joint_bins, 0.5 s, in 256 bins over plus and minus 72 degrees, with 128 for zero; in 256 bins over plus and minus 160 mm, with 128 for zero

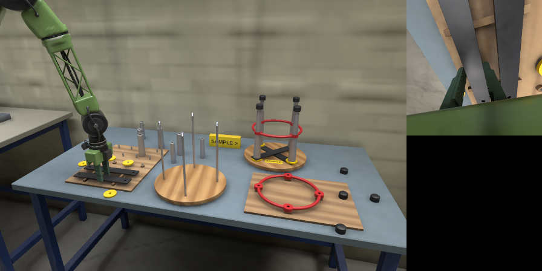R joints -11 51 116 -1 14 41, 762 130 10, -1 0 -100, 49 87 -1, 36. Torso joints 655. Base. Camera 917 -925 584, 22 90 -37, 97 -25 -2

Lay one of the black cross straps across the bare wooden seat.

128 125 128 128 131 128 0 128 128 128 128
